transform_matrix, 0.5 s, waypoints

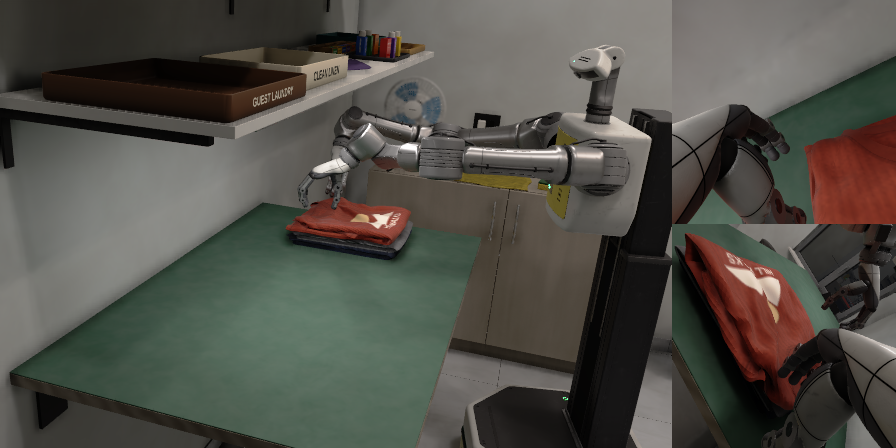R 767 -317 91, 25 12 -96, -16 98 9, 65, tips 12 10 134, 25 91 136, 6 91 135, -12 92 131. L 785 -15 141, 7 0 -100, -99 -9 -7, 65, tips 12 -10 134, 25 -91 135, 7 -92 135, -11 -92 132. Base. Camera 617 1802 720, 6 -94 -33, -99 -9 6
right matrix: -0.955 -0.164 0.247 0.767 -0.136 0.983 0.125 -0.317 -0.263 0.086 -0.961 0.091; gripper: 0.065; thumb: 0.012 0.010 0.134; index: 0.025 0.091 0.136; middle: 0.006 0.091 0.135; ring: -0.012 0.092 0.131
left matrix: 0.090 -0.993 0.074 0.785 -0.996 -0.091 -0.003 -0.015 0.010 -0.073 -0.997 0.141; gripper: 0.065; thumb: 0.012 -0.010 0.134; index: 0.025 -0.091 0.135; middle: 0.007 -0.092 0.135; ring: -0.011 -0.092 0.132
base: 0.000 0.000 0.000

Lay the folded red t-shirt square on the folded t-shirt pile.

right matrix: -0.955 -0.164 0.247 0.760 -0.136 0.983 0.126 -0.323 -0.263 0.087 -0.961 0.111; gripper: 0.066; middle: 0.006 0.092 0.135
left matrix: 0.056 -0.993 0.105 0.766 -0.998 -0.056 0.004 -0.004 0.002 -0.105 -0.994 0.148; index: 0.025 -0.092 0.135
